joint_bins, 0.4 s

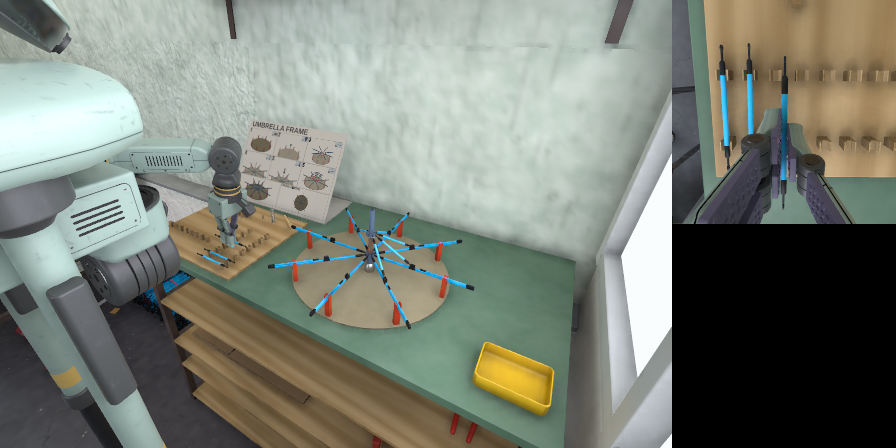R joints -89 102 80 138 82 95 41, 529 144 68, 1 18 -98, 100 0 1, 3. Torso joints 597. Base. Camera 25 -530 562, 73 48 -50, 54 -84 -1

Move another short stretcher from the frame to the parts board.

124 126 136 131 137 126 130 0 128 128 128 128
